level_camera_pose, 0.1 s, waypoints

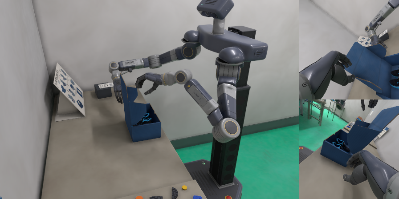R -174 728 1409, 18 97 -14, 23 -18 -96, 31, tips 15 23 125, 21 70 125, 4 70 125, -12 70 122, -27 72 109. L -42 522 1129, -60 79 11, 63 55 -55, 32, tips 14 -23 125, 21 -70 125, 4 -71 125, -13 -70 121, -27 -73 109. Base. Camera 816, -1 46 89, 100 2 0
R456682602518597486523482404031t500500500i500500500m500500500r500500500l500500500 L490630532440579511563555445032t500500500i500500500m500500500r500500500l500500500 B500500500

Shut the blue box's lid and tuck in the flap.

R447685593520598491523487404031t498500500i500499500m500499500r500501499 L483623538441580503575557465032i500499500m499499501r501500500l500499500
